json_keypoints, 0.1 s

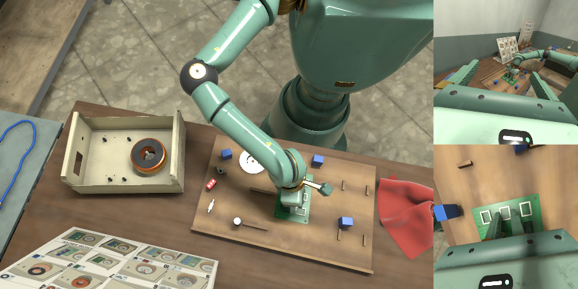R 522 -139 25, 4 35 -94, 99 -13 0, 20. L 403 242 404, 49 -86 -13, -87 -48 -6, 110. Camera 755 -316 892, -39 -8 -92, -9 99 -4
{"right": {"points": [516.9, -181.6, 137.4, 502.3, -136.9, 25.2, 542.2, -142.0, 25.2]}, "left": {"points": [345.0, 346.0, 419.3, 346.4, 210.9, 399.6, 460.1, 273.5, 407.5]}}

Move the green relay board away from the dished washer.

{"right": {"points": [517.2, -181.5, 136.6, 496.5, -135.6, 24.7, 547.4, -142.1, 24.4]}, "left": {"points": [345.2, 345.9, 419.2, 346.6, 210.8, 399.6, 460.2, 273.4, 407.4]}}
